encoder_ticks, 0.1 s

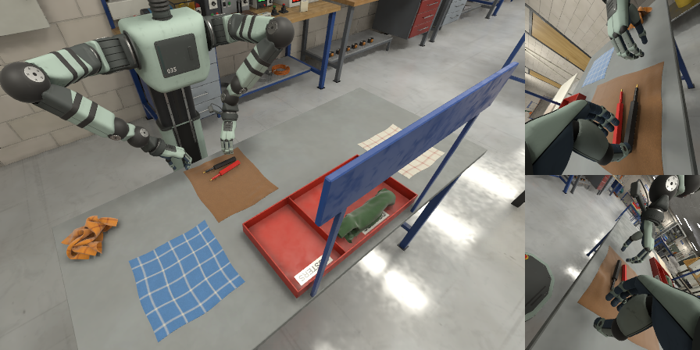R joints 113 47 16 134 -2 11 -112, 298 -148 64, -1 -1 -100, 24 97 -1, 30, tips 13 18 104, 18 61 106, 3 61 105, -10 61 102. L joints 105 14 31 137 9 55 -46, 319 50 64, 0 0 -100, -77 64 0, 30, tips 13 -18 105, 18 -60 105, 4 -60 105, -10 -61 102. Torso joints 838. Base. Camera 1086 -309 770, -57 40 -72, 58 82 -1
3333,2584,2225,3577,2021,2176,772,30,13,18,104,18,61,106,3,61,105,-10,61,102,3239,2212,2404,3608,2150,2676,1523,30,13,-18,105,18,-60,105,4,-60,105,-10,-61,102,838,0,0,2048

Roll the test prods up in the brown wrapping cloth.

3314,2557,2243,3570,2019,2175,772,30,13,18,104,18,61,106,3,61,105,-10,61,102,3228,2291,2363,3602,2015,2590,1262,30,12,-18,105,18,-60,105,4,-61,105,-10,-61,102,838,0,0,2048
